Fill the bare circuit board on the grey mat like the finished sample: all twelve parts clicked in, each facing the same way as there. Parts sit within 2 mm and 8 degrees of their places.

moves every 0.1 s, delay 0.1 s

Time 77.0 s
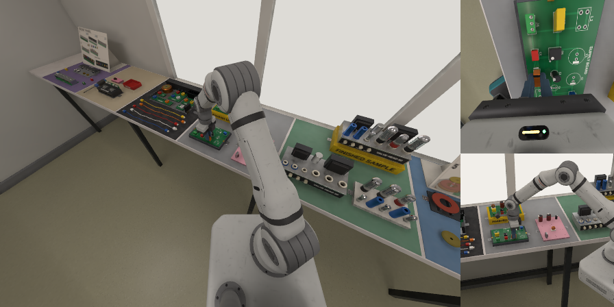C553 R464661403499600501549499587012e497546337 E500553

R500512500
R500504500
R500500500
R500499500
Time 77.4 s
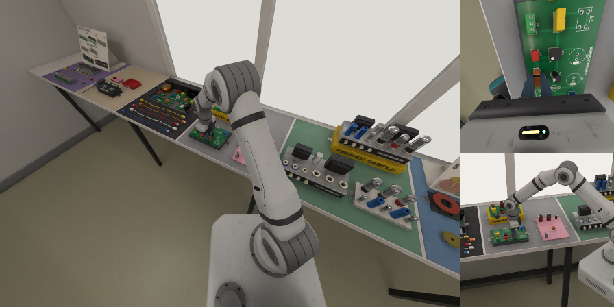C553 R464661402500600500549500587012e498545336 E500553

R500498500
hold
hold
R500498500500500500510
R500498500500500500506
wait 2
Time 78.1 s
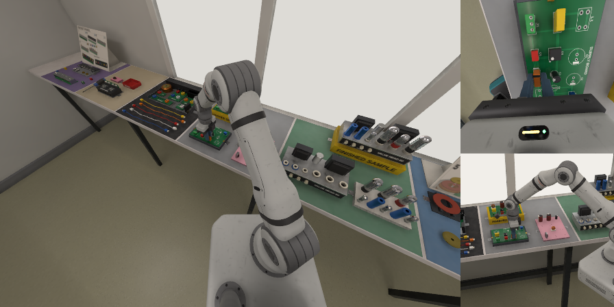C553 R464661402500600500549500587018e498545336 E500553

R500496500
R500488500
R502475498
R506464495
